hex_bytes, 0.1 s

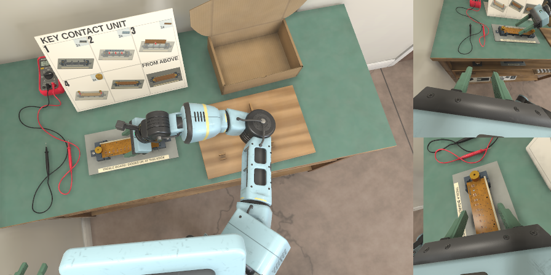R -267 1002 227, -63 77 -11, -16 1 99, 68. L -475 894 -154, 2 64 77, 100 1 -4, 45. Base. Camera 1049, 1 97 24, 100 -1 0

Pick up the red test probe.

8C07E37EE7C47828FF8C2800800800800800800980800800800
